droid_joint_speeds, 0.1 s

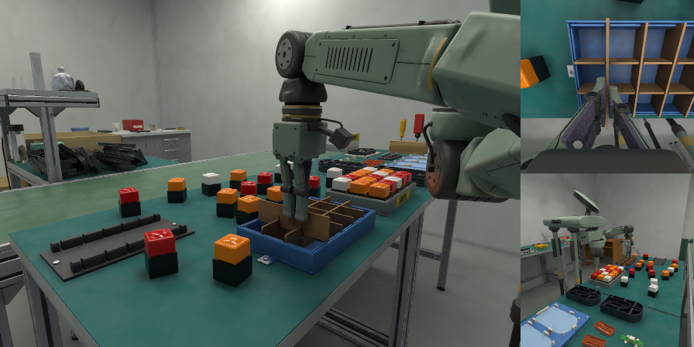R joints -118 103 61 133 -119 -100 -23, 432 221 77, 1 0 -100, 2 -100 0, 2. Torso joints 522. Base. Camera 158 624 241, 65 -73 -21, -74 -67 0

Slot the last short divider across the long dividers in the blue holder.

[0.01, -0.03, 0.06, 0.04, 0.06, 0.03, -0.02, 1.00, 0.000, 0.000, 0.000, 0.00]
